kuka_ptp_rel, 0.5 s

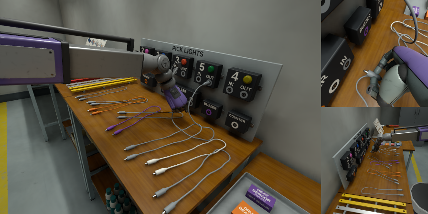R joints 0 82 195 -20 -61 111, 826 -40 51, 47 32 -82, -1 -93 -37, 0, tips 18 37 105, 20 57 102, 7 33 70, -8 29 64, -17 31 56. Torso joints 693. Base. Camera 311 -461 390, 61 65 -46, 75 -66 6

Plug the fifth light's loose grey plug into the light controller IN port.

PTP_REL {A1 0.02, A2 0.04, A3 11.3, A4 -0.06, A5 -0.19, A6 0.37}
SET_thumb({thumb_x -2.2, thumb_y -12.6, thumb_z 13.0})
SET_index({index_x -3.2, index_y 11.5, index_z 12.0})
SET_middle({middle_x 0.0, middle_y -1.2, middle_z -1.3})
SET_little({little_x -0.8, little_y -0.1, little_z -1.1})
